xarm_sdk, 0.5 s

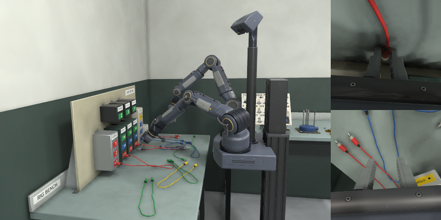R 482 -365 162, 19 -9 -98, 42 91 0, 34. L 667 -134 16, 63 4 -77, -6 100 0, 14. Base. Camera 142 1599 574, 19 -97 -16, -98 -19 -2
right.set_servo_cartesian([481.8, -365.3, 161.8, 179.9, 11.9, 155.0])
right.set_gripper_position(266)
left.set_servo_cartesian([667.0, -134.4, 16.5, -179.8, 39.3, -176.5])
left.set_gripper_position(105)
base.move(0.0, 0.0, 0.0)

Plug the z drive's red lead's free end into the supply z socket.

right.set_servo_cartesian([482.0, -365.2, 161.8, 179.9, 11.9, 155.0])
left.set_servo_cartesian([667.1, -134.3, 16.1, -179.9, 39.2, -176.5])
left.set_gripper_position(0)
base.move(0.1, 0.0, 0.0)
